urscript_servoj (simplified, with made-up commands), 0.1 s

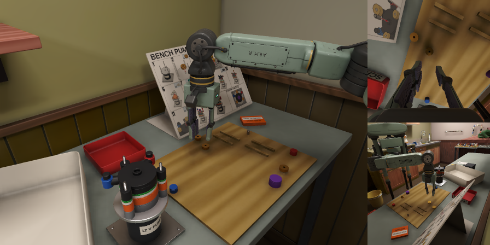R joints 37 97 -85 91 -83 95 -80, 769 85 866, 0 0 -100, -72 -69 0, 33. Torso joints 610. Base. Camera 200 349 1237, 83 -31 -47, -36 -93 -2
servoj([0.6441, 1.6956, -1.4839, 1.5812, -1.4401, 1.6534, -1.3884])
rq_move(185)
set_torso([0.610])
set_base([0.000, 0.000, 0.0000])

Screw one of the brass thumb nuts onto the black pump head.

servoj([0.6521, 1.6726, -1.5140, 1.5280, -1.4757, 1.6345, -1.4795])
set_base([0.000, 0.000, 0.0001])
